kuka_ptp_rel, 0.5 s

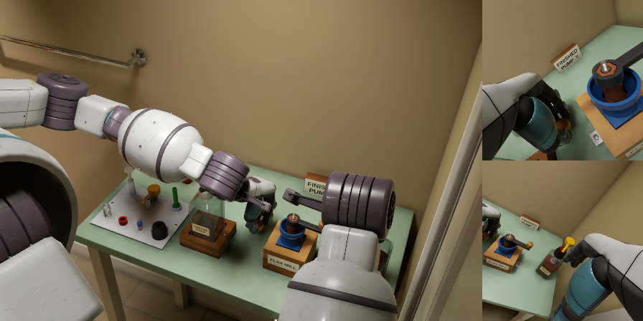R joints 5 48 29 131 53 -91 14, 485 -479 255, 0 0 -100, 100 0 0, 119, tips 21 -14 152, 30 130 154, 6 130 155. L joints 78 10 -93 96 28 -88 94, 620 -189 52, -1 1 -100, -100 -7 1, 17, tips 22 -40 153, 34 -78 154, 9 -78 154. Torso joints 540. Camera -101 -635 918, 65 44 -62, 57 -82 0

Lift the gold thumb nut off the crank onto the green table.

R: PTP_REL {A1 0.06, A2 0.03, A3 -0.01, A4 0.00, A5 0.02, A6 -0.02, A7 0.02}
L: PTP_REL {A1 -1.56, A2 -0.38, A3 -1.09, A4 -2.02, A5 -1.68, A6 1.91, A7 0.41}
L: GRIP(2.5)
